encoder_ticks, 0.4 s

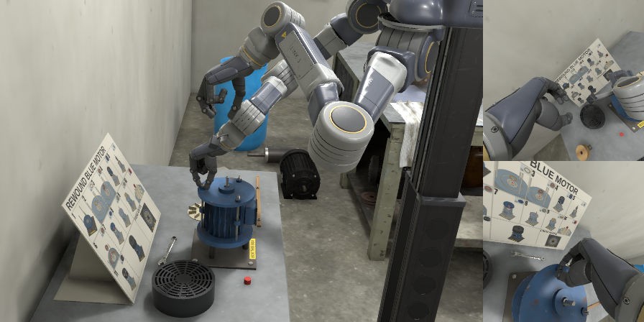R joints 5 45 -82 75 8 -92 100, 490 -5 206, 0 0 -100, 86 -50 0, 3, tips 16 34 125, 16 60 126, 7 45 75, -10 42 67, -22 40 60. L joints 54 74 -70 123 55 -92 48, 443 165 472, 2 1 -100, -98 17 -2, 26, tips 15 -27 124, 24 -67 125, 7 -67 125, -10 -40 66, -21 -39 59. Torso joints 819. Base. Camera 406 1308 898, -1 -90 -43, -100 -2 5
2103,2562,1115,2905,2142,1005,3191,3,16,34,125,16,60,126,7,45,75,-10,42,67,-22,40,60,2660,2887,1251,3451,2678,1005,2596,26,15,-27,124,24,-67,125,7,-67,125,-10,-40,66,-21,-39,59,819,0,0,2048

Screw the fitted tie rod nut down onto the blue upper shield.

2103,2561,1115,2905,2142,1005,3192,0,4,37,125,27,57,125,7,45,75,-10,42,67,-21,40,59,2660,2887,1251,3452,2678,1005,2596,26,15,-27,124,24,-67,125,7,-67,125,-10,-40,66,-21,-39,59,818,0,0,2048
